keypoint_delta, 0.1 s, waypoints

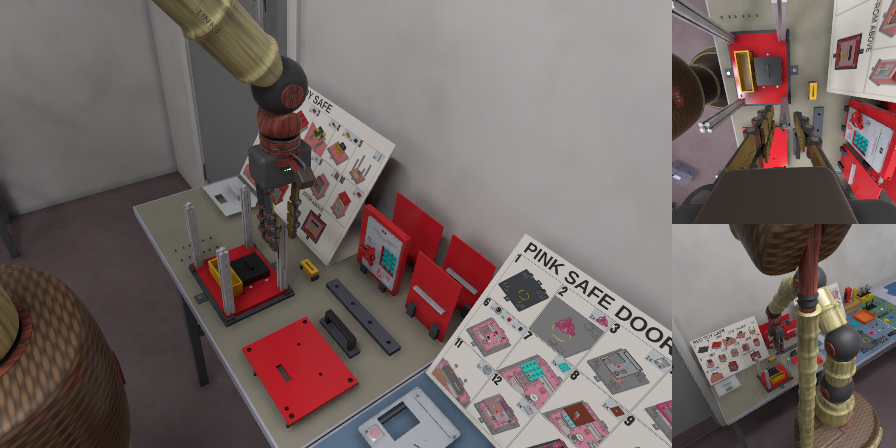R -63 547 634, 0 100 0, 81 0 58, 32. Base. Camera 1514, 4 63 77, 100 -7 0

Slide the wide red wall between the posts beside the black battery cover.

R499490500502500500502500500 B500500500
